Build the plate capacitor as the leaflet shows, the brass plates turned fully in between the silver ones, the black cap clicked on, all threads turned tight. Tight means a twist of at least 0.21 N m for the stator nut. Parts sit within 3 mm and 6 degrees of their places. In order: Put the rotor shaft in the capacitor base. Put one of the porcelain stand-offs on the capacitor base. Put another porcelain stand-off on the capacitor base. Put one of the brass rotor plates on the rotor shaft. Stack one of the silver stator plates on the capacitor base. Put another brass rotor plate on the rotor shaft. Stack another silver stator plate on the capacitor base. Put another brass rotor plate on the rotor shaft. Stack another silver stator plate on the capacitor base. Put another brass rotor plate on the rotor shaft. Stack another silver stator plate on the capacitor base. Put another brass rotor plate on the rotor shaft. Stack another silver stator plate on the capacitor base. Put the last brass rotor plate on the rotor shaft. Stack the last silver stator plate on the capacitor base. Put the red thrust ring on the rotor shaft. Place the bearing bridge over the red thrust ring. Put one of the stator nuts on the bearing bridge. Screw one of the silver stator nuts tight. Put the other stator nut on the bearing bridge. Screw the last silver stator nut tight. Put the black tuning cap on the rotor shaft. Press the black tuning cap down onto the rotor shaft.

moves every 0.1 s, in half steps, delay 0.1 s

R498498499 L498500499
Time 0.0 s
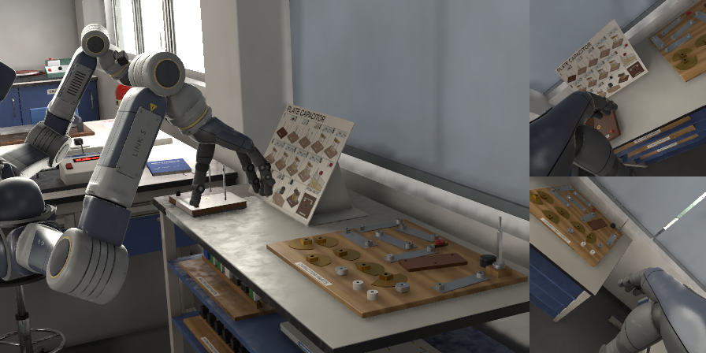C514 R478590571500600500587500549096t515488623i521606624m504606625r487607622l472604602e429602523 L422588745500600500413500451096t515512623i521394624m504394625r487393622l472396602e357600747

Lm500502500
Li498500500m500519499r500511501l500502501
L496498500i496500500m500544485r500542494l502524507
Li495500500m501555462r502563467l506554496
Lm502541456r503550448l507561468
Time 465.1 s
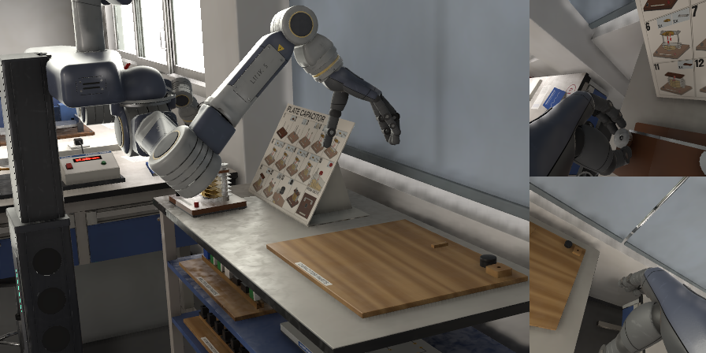C514 R536578610500600500599500514096t515488623i521606624m504606625r487607622l472604602e461576572 L449634845500600500461500408024t515473624i524433625m506434626r490459566l478461559e362566807

L496500498500508500500i500504500m500501499
L498500499500508500500t500493498i499502499m500504498
L498500499500510500500t502480494i498508497m500509495r500500498l501500498
L496498498500514500500t503470489i498513495m499515493r500500497
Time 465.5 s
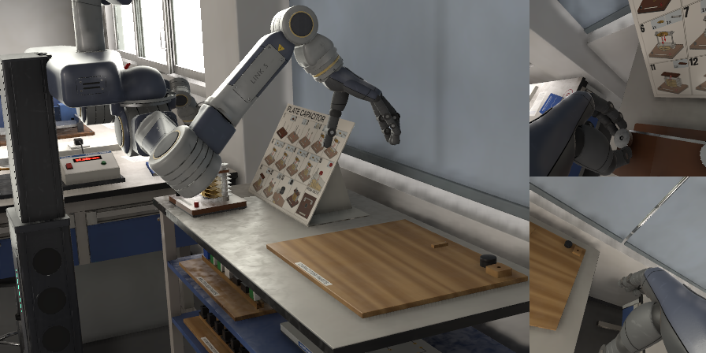C514 R536578610500600500599500514096t515488623i521606624m504606625r487607622l472604602e461576572 L449634845500600500455500410022t515473624i524436625m506436625r490459566l478461559e361567806

L498498499501520498500t502477493i498511497m499512496l501500497
L498498499501530498500t501478493m500511496r500500497
L498498499500538500500r500500497l500500498e486498492
L498498499500540500500t499475491i499513496m500512495l500500498
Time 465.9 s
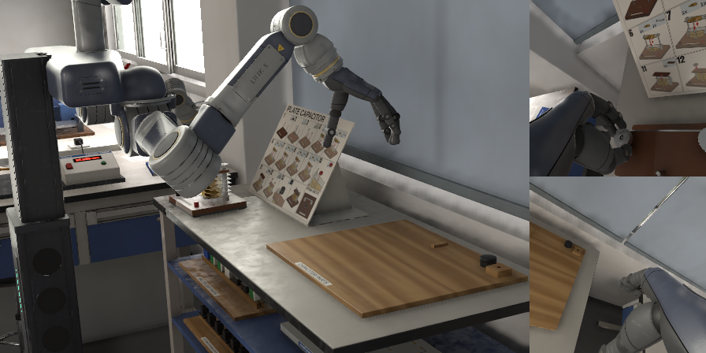C514 R536578610500600500599500514096t515488623i521606624m504606625r487607622l472604602e461576572 L449634845500600500442500419019t517471624i523435625m505438625r490460562l479461556e358568805

L501498498500540500500t498472489i498515495m500513494r500500497l500499498
L501498498500542500500t499469487i498517494m500515493l500499498
L499498497500542500500t498469487r500499497l500499498
L499498497501542498500i498516494l500499498
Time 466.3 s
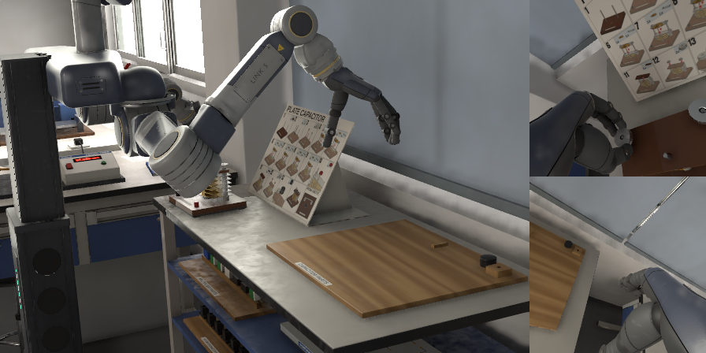C514 R536578610500600500599500514096t515488623i521606624m504606625r487607622l472604602e461576572 L449634846499600500420500440019t518471624i523435625m506438625r490460559l479460554e355570803

L500498496500542500500
L500498496500542500500r499499499l500499499e506530502
L500498496500542500500
L500498496500540500500
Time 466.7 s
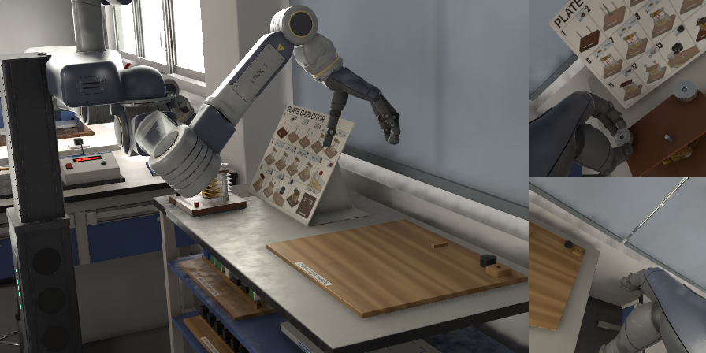C514 R536578610500600500599500514096t515488623i521606624m504606625r487607622l472604602e461576572 L449634846500600500406500466019t518471624i524436625m507438625r490459557l478459552e355577803

L500498496500538500500t497469487r500499499
L498498495500526500500
hold
hold
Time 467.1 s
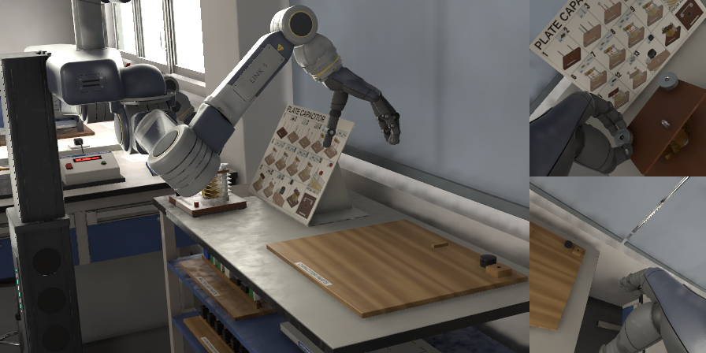C514 R536578610500600500599500514096t515488623i521606624m504606625r487607622l472604602e461576572 L449634846500600500400500491019t518471624i524436625m507438625r490458556l478458551e358582804

L498498495
L499498497500500500500
Lt496469487i498515495
hold
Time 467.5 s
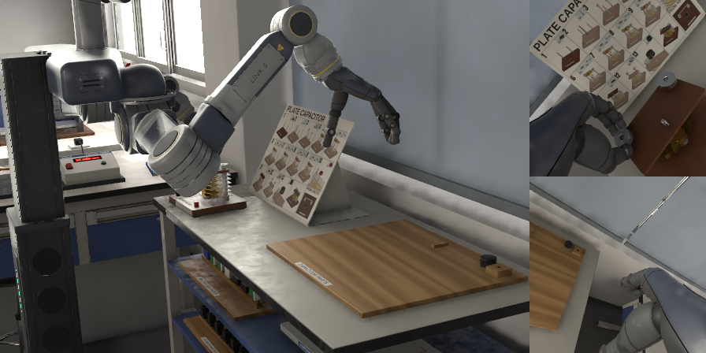C514 R536578610500600500599500514096t515488623i521606624m504606625r487607622l472604602e461576572 L449634846500600500400500491019t518471624i524436625m507438625r490457556l478458551e358582804

hold
L499498497500500500500
hold
hold
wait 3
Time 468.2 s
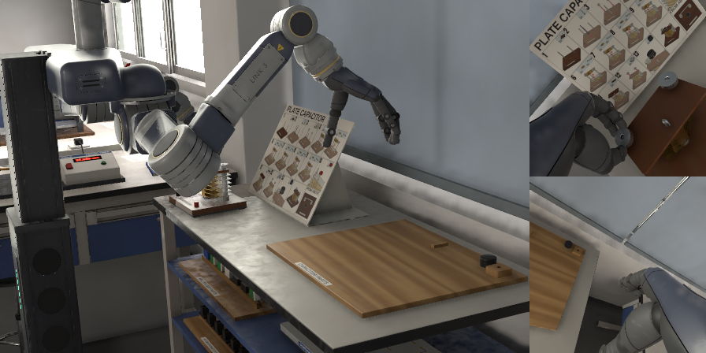C514 R536578610500600500599500514096t515488623i521606624m504606625r487607622l472604602e461576572 L449634846501600500400501491017t509469623i524436625m507439625r490457556l478458551e358582804

L498498495500498500500t505475491i498513496m499512495
L498498495499496502500t502489497i499505499m499505498
L498498495499492502500t500501500i500499500m500499500
L498498495502486501500t500502500i500498500m500498500
L498498495502478501500t500502500i500497500m501497500
